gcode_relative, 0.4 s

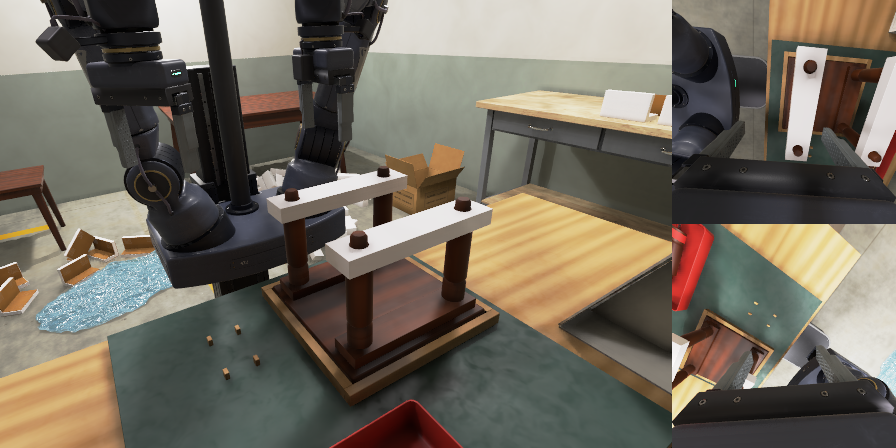R 395 -235 311, 0 0 -100, -78 -62 0, 90. L 375 34 311, -1 1 -100, 100 -1 -1, 110. Base. Camera 953 -308 458, -77 47 -44, 54 84 -3

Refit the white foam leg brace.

M2
